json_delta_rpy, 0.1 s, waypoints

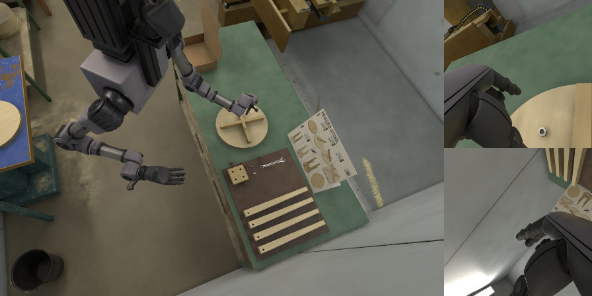R 310 -285 1374, 53 17 83, 81 18 -56, 96, tips 15 -12 123, 26 105 124, 5 106 125, -16 106 122, -40 102 103. L 445 447 957, 0 0 -100, -14 -99 0, 67, tips 15 11 124, 25 -100 126, 5 -43 75, -11 -40 66, -27 -38 60. Base. Camera 591 -510 2409, -12 38 -92, 91 42 5

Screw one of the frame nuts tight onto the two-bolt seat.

{"right": {"position": {"x": -0.1, "y": 0.0, "z": -0.7}, "thumb": {"thumb_x": -0.1, "thumb_y": 0.1, "thumb_z": 0.0}, "ring": {"ring_x": 0.0, "ring_y": -0.1, "ring_z": 0.0}}, "left": {"position": {"x": 0.0, "y": 0.0, "z": -4.0}, "rotation": {"roll": -0.3, "pitch": -0.4, "yaw": -0.3}, "grip": 0.69, "thumb": {"thumb_x": -0.1, "thumb_y": -3.0, "thumb_z": 0.8}, "index": {"index_x": 0.1, "index_y": 0.7, "index_z": -0.2}, "middle": {"middle_x": 0.0, "middle_y": -0.1, "middle_z": 0.3}, "ring": {"ring_x": 0.1, "ring_y": 0.1, "ring_z": 0.9}, "little": {"little_x": 0.1, "little_y": 0.9, "little_z": -0.3}}, "base": {"forward": 0.3, "left": -0.2, "turn_left": 0.0}}
